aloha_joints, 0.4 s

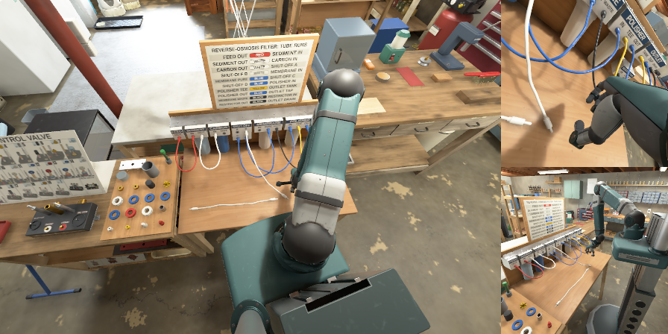R joints 34 56 138 -46 -4, 354 -180 115, -9 1 -100, 86 -51 -9, 27, tips 16 18 107, 16 76 107, 6 44 74. Torso joints 843. Base. Head -18 58. Camera 5 151 980, 50 -16 -85, -31 -95 0
[0.587, 0.976, 2.415, -0.808, -0.068, 0.28, 0.016, 0.018, 0.107, 0.016, 0.076, 0.107, 0.006, 0.044, 0.074, 0.843, 0.000, 0.000, 0.000, -0.314, 1.017]

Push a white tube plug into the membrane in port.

[0.648, 1.015, 2.391, -0.785, -0.172, 0.28, 0.016, 0.018, 0.107, 0.016, 0.076, 0.108, 0.007, 0.044, 0.074, 0.843, 0.000, 0.000, 0.000, -0.315, 1.017]
